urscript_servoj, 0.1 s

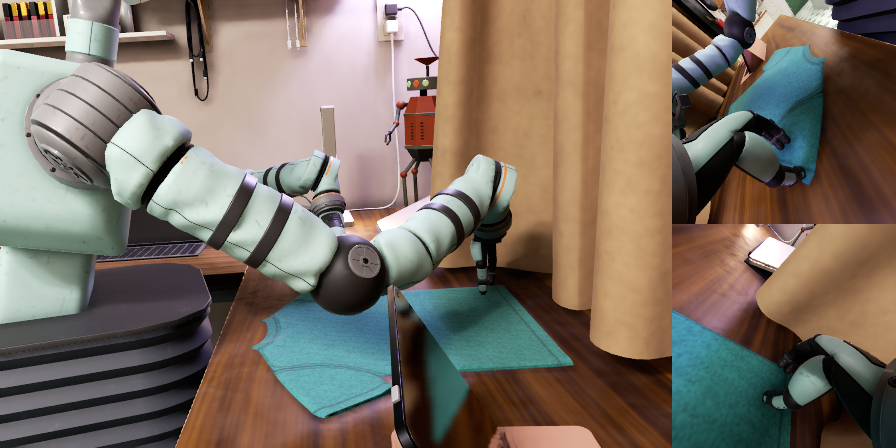R joints 60 21 -18 71 74 -88 1, 649 -93 769, -1 0 -100, 63 78 -1, 36, tips 13 15 105, 18 64 106, 4 64 105. L joints 53 45 -44 112 101 -81 -6, 438 65 769, 0 0 -100, 2 100 0, 36, tips 13 -15 104, 18 -64 105, 4 -63 105. Torso joints 157. Base. Camera 146 -865 1074, 30 93 -21, 95 -32 -6
servoj([1.0438, 0.3752, -0.3130, 1.2329, 1.2987, -1.5314, 0.0227]) # right
rq_move(142) # right
set_thumb([0.013, 0.015, 0.105]) # right
set_index([0.018, 0.064, 0.106]) # right
set_middle([0.004, 0.064, 0.105]) # right
servoj([0.9212, 0.7927, -0.7742, 1.9505, 1.7597, -1.4191, -0.1112]) # left
rq_move(142) # left
set_thumb([0.013, -0.015, 0.104]) # left
set_index([0.018, -0.064, 0.105]) # left
set_middle([0.004, -0.063, 0.105]) # left
set_torso([0.157])
set_base([0.000, 0.000, 0.0000])

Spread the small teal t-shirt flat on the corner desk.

servoj([1.0406, 0.3711, -0.3151, 1.2263, 1.2917, -1.5214, 0.0151]) # right
rq_move(143) # right
servoj([0.9146, 0.7887, -0.7758, 1.9450, 1.7525, -1.4144, -0.1198]) # left
rq_move(141) # left
set_middle([0.004, -0.064, 0.105]) # left
set_base([0.000, 0.000, 0.0002])
